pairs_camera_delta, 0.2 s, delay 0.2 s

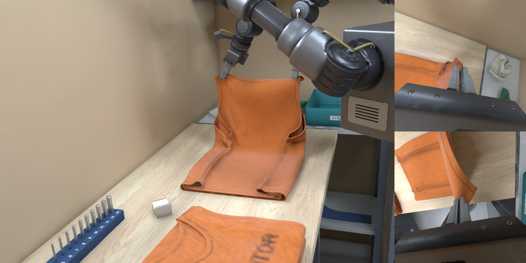R 338 -196 1398, -10 96 25, 38 -20 90, 3. L 99 -209 1488, -37 70 61, 35 -50 79, 7. Base. Camera 1470, -8 -94 -32

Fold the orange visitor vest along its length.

R: position x=-6 y=+10 z=-17 rotation rx=-0.1 ry=+0.0 rz=+0.1 grip=-2 | L: position x=-7 y=+10 z=-16 rotation rx=+0.4 ry=-0.1 rz=+0.2 grip=-1
